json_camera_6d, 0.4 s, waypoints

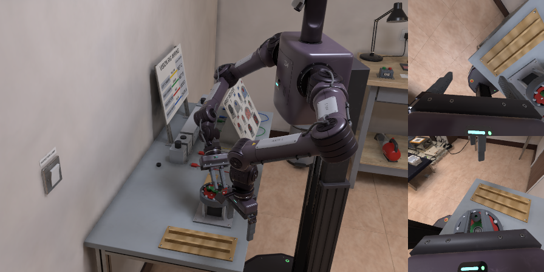R 60 189 1598, 19 94 -30, -96 11 -27, 21. L 116 291 1373, -3 88 48, -47 -43 77, 109. Base. Camera 1069, 3 -88 -47
{"right": {"position": [0.060, 0.189, 1.598], "rotation": [0.223, -0.335, -0.915, -0.956, 0.109, -0.272], "gripper": 0.021}, "left": {"position": [0.116, 0.291, 1.373], "rotation": [-0.881, 0.206, -0.426, -0.473, -0.430, 0.769], "gripper": 0.109}, "base": [0.000, 0.000, 0.000]}

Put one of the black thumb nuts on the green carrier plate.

{"right": {"position": [0.059, 0.191, 1.599], "rotation": [0.221, -0.335, -0.916, -0.957, 0.108, -0.271], "gripper": 0.000}, "left": {"position": [0.116, 0.291, 1.374], "rotation": [-0.881, 0.205, -0.426, -0.472, -0.430, 0.769], "gripper": 0.109}, "base": [0.000, 0.000, 0.000]}
